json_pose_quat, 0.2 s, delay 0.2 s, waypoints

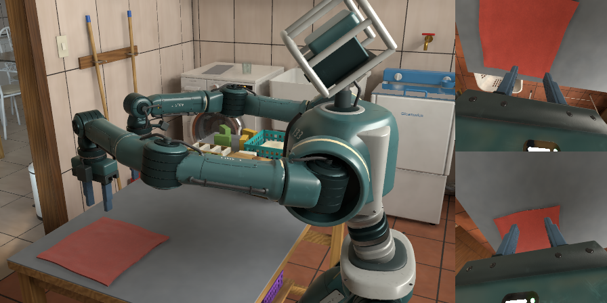R 562 -15 162, 0 -1 -100, -97 24 -1, 50. L 600 161 161, 0 0 -100, -97 23 0, 50. Base. Camera -8 1088 693, 26 -90 -35, -96 -27 -1
{"right": {"position": [0.562, -0.015, 0.162], "rotation": [0.000, 0.618, -0.786, 0.004], "gripper": 0.050}, "left": {"position": [0.600, 0.161, 0.161], "rotation": [0.001, 0.619, -0.785, 0.001], "gripper": 0.050}, "base": [0.000, 0.000, 0.000]}

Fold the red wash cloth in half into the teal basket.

{"right": {"position": [0.562, -0.015, 0.163]}, "left": {"rotation": [-0.001, 0.620, -0.784, 0.001]}, "base": [0.005, 0.009, -0.001]}
